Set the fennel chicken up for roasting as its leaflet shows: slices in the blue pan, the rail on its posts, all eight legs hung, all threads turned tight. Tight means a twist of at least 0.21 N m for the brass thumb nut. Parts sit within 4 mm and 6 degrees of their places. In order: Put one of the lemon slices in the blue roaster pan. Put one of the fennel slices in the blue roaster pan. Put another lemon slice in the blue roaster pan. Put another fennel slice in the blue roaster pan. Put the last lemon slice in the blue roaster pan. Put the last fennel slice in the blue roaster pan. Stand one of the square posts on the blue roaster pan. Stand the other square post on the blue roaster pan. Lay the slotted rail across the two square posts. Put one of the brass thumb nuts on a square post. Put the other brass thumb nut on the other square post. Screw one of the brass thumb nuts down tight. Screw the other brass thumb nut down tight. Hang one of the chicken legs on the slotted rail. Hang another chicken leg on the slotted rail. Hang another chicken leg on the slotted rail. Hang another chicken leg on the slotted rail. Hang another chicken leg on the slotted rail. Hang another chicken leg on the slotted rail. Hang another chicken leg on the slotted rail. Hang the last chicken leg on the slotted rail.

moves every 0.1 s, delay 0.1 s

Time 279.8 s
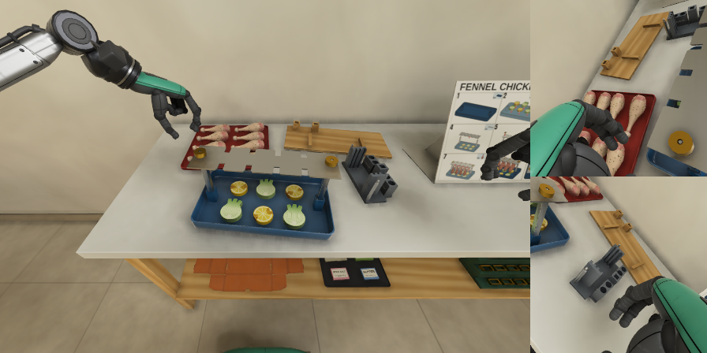C544 R606558305500600500466500594034t515522624i523572625m506571625r490540566l479539560e628527202 L453560350507599493430500428034t515478624i524429626m506428625r490459566l479461560e390534268 E500534

Lt500501500i500498500m500501500
Lt499509502i498489502m499511494
Lt500521502i496477501m499524477
Lt500528500i495472499m499524462
Lt500525497i494478496m501516460
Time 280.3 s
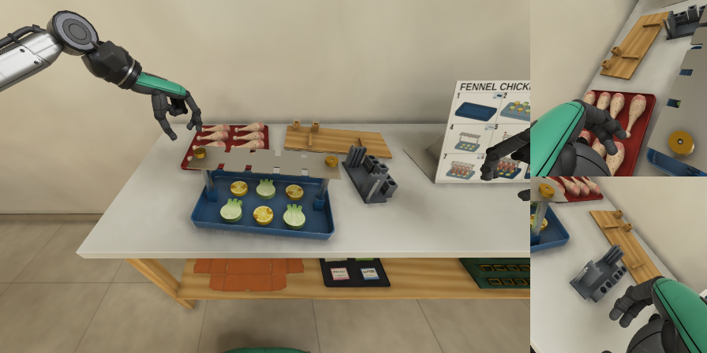C544 R606558305500600500466500594034t515522624i523572625m506571625r490540566l479539560e628527202 L453561350507599493430500428039t515483625i523421627m506435621r490459566l479461560e390534268 E500534

Lt500515497i495488497m501505474
Lm501501489
Lm500500496
Lm500500498
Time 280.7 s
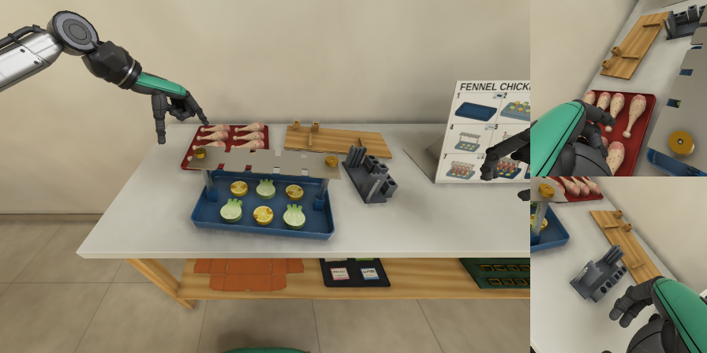C544 R606559305500600500466500594034t515522624i523572625m506571625r490540566l479539560e628527202 L453561350507599493430500428071t515511623i516395624m506457576r490459566l479461560e390534268 E500534

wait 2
B504502500
B511504500
R499500501 B520507500
B526509500
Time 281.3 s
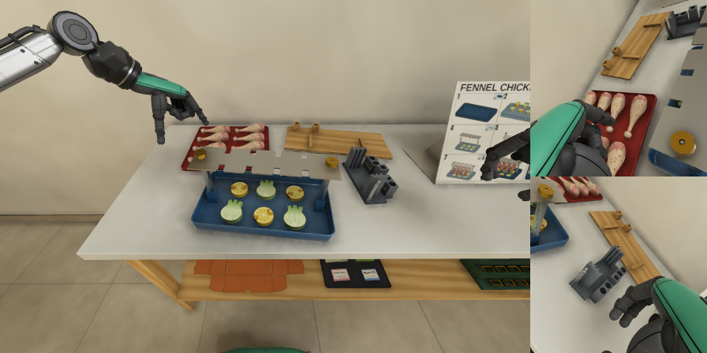C544 R606558305500600500466500594034t515522624i523572625m506571625r490540566l479539560e627527203 L453560350507600493430500428072t515512623i515394624m506457574r490459566l479461560e390534269 E500534

B532512500
B536513500
B539514500
B540514500
